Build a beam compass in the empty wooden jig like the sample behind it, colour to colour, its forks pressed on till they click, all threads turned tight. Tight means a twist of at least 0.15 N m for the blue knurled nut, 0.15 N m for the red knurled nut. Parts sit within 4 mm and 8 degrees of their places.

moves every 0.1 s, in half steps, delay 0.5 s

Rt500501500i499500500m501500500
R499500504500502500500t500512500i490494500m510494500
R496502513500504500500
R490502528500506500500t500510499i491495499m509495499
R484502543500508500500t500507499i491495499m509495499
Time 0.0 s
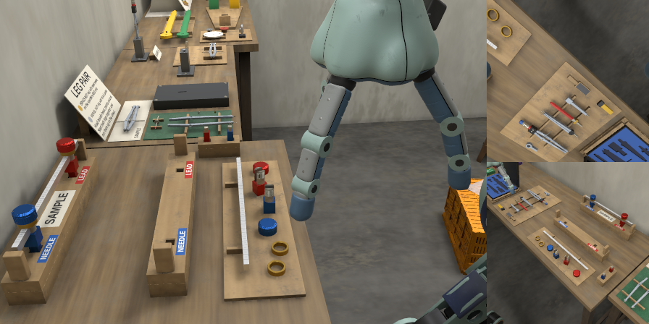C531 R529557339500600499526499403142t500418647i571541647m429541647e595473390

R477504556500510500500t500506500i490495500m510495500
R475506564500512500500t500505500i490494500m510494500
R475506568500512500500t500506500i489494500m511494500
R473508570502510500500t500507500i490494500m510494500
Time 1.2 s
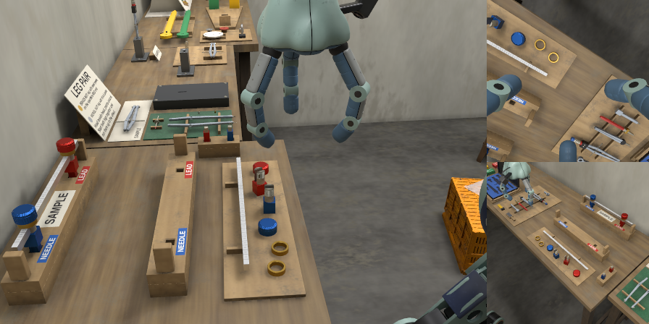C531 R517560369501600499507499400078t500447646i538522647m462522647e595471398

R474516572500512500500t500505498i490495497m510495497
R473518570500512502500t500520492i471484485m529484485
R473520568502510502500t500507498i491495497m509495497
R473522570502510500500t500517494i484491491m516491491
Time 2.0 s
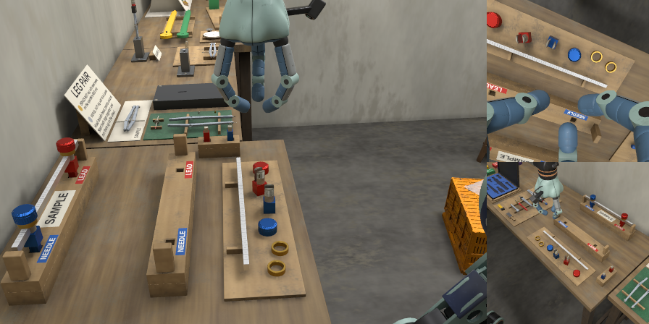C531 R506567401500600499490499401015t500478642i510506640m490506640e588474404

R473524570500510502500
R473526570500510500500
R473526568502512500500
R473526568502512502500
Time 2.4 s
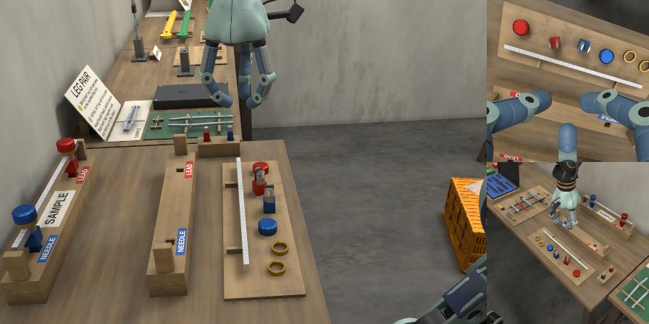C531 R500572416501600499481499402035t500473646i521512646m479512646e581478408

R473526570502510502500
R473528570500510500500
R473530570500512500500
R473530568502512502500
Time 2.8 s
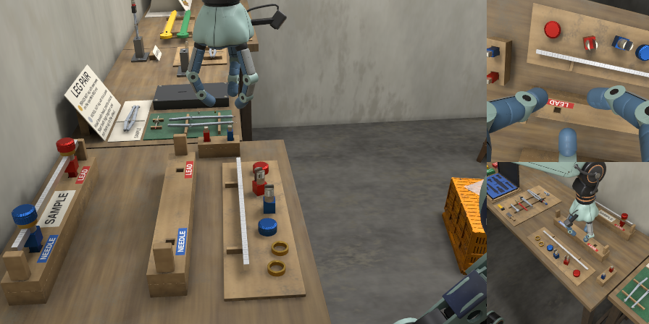C531 R494578432501600499473499404042t500471647i525514646m475514646e573483414

R475530564502512502500
R478530558500512500500
R482530545500508500500
R488532530500506502500
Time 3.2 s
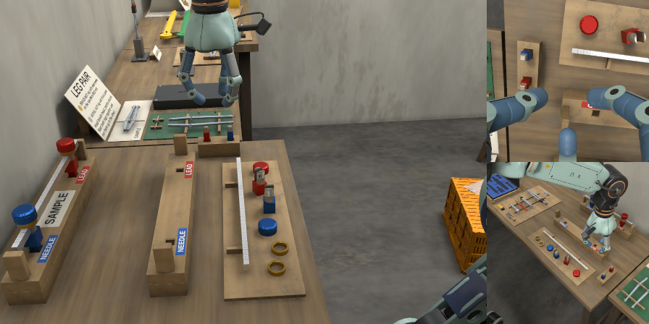C531 R488584448501600499465500406042t500471646i525514646m475514646e566490421

R494528513
R499522504
R500514502
R500506500
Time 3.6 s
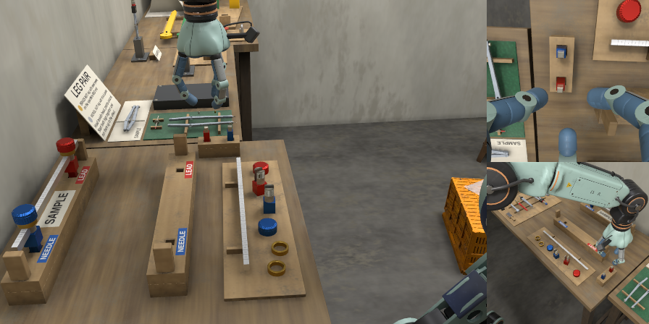C531 R483590462501600499457500410042t500471646i525514646m475514646e559499429

hold
hold
R500500498t500501500i499500500m501500500
R499502492502502500500t500505500i496498500m504498500
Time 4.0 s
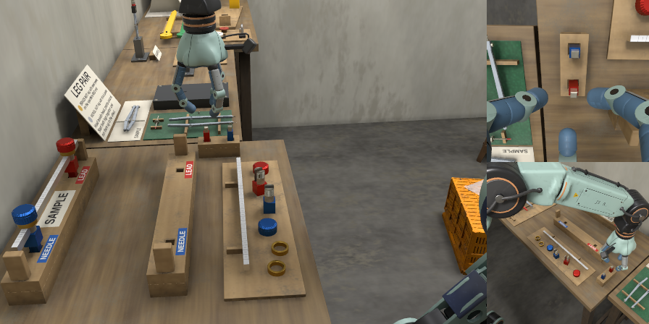C531 R482596465500600499455500411042t500471646i525514646m475514646e557503432

R498506486
R498516488500502500500t500505500i496498500m504498500
R499524496t500502500i498499500m502499500
R500530500t500503499i495497498m505497498
R500534500t500502500i498498500m502498500
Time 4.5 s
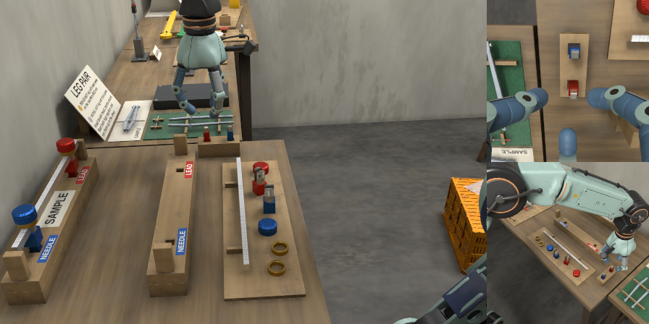C531 R482596464500600500455500411041t500471646i524514646m476514646e557503432

R500532500t500503499i497498499m503498499
R500528500t500503501i498499501m502499501
R500520500t500504501i497499501m503499501
R500512500t500504501i497499501m503499501
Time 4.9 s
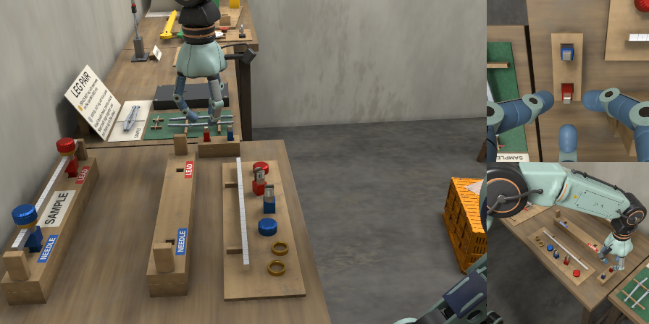C531 R482600462500600500454500411031t500477646i520512646m480512646e556504431

R500506500t500502499i498499499m502499499
Rt500505498i494496497m506496497
Rt500503499i497498499m503498499
Rt500504499i496497499m504497499
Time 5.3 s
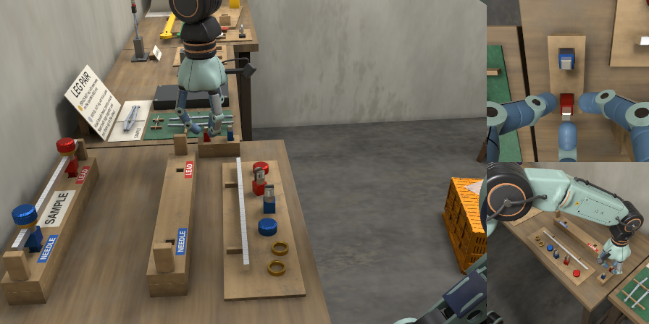C531 R482607462500600500454500411024t500480646i517510646m483510646e554507432

Rt500499500i501500500m499500500
Rt500502499i497498498m503498498
hold
Rt500503499
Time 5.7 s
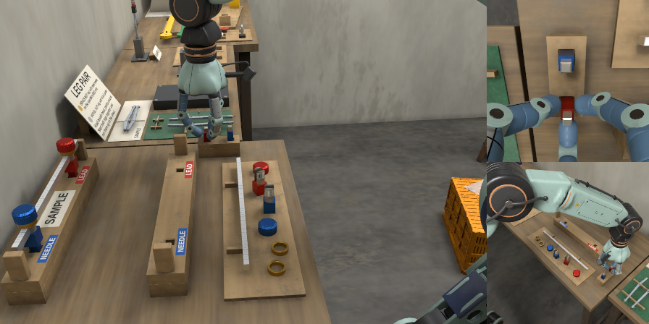C531 R482608462500600500454500411014t500485646i513507645m487507645e554508432

Ri497499499m503499499
hold
hold
R500492500i497498499
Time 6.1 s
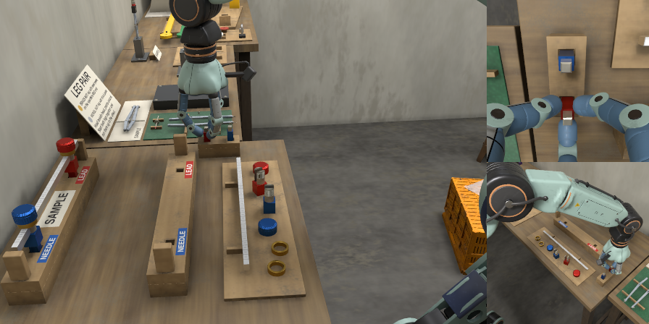C531 R482608462500600500454500411013t500485646i512507645m488507645e554508432

R500480500
R500460500
R500442498
R497434490
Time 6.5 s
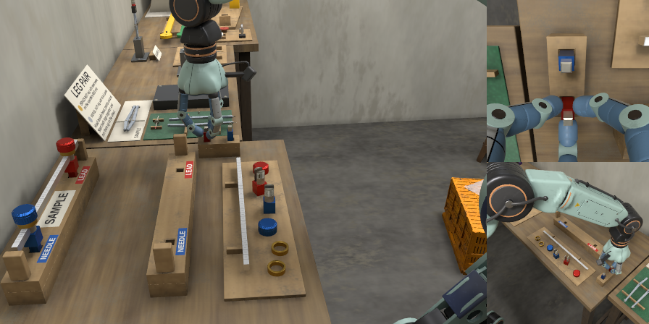C531 R482608462500600500454500411012t500486646i512507645m488507645e554508432

R493430477
R485440454
R480456432
R474474415502500498500
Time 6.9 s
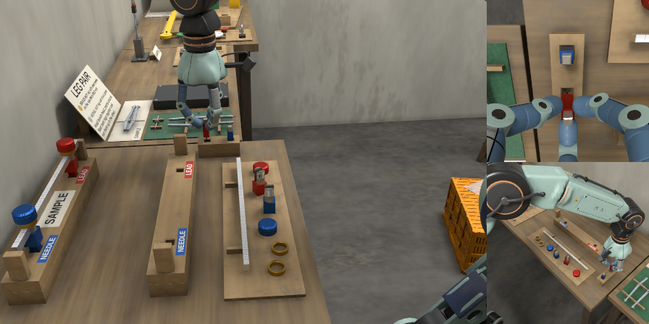C531 R482602462500600500454500411012t500486646i512507645m488507645e555506431

R473490405
R475510411
R479524422m502498499
R485542448
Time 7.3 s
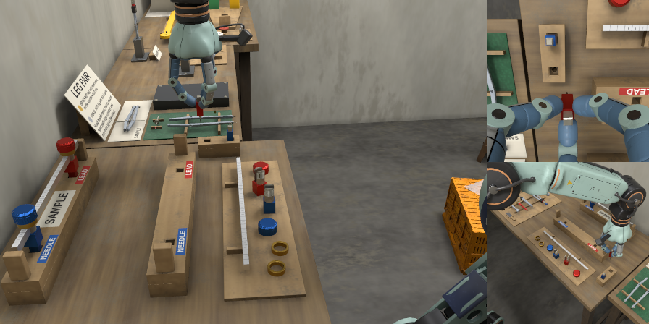C531 R479588455500600500454500411012t500486646i512507645m488507645e558500428

R491556467
R496546484
R499526496
R500510502m503499499
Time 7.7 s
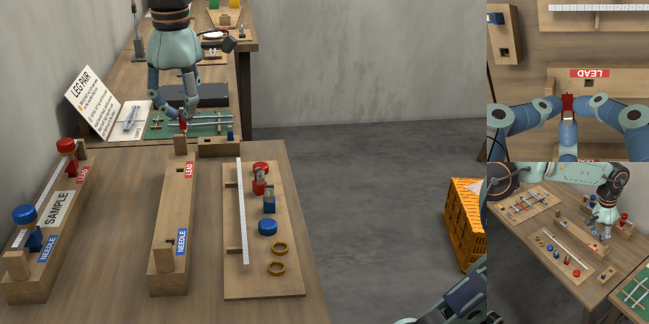C531 R474587436501600501454502411012t500486646i512507645m488507645e556501419

hold
hold
hold
R500508500496500503500
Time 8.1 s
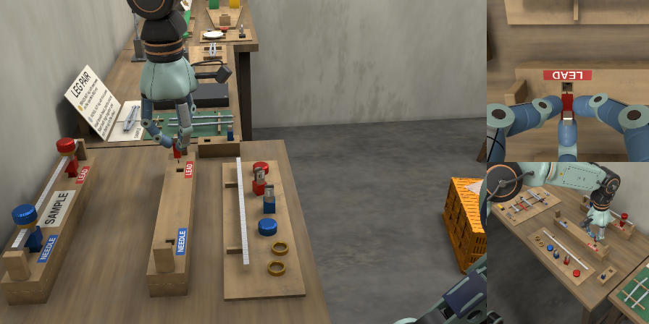C531 R472597429501600501454501411012t500486646i512507645m488507645e552505416

R500518502495500505500
R500522502
R500522500498500500500
R500518498
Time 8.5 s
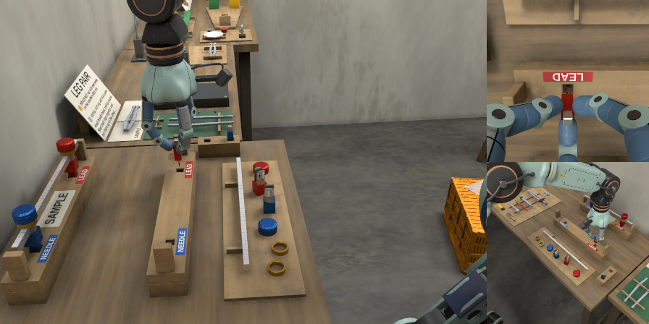C531 R472598429501600501454501411012t500486646i512507645m488507645e552506416

R500516500
R502516500
R500516500
R500514498
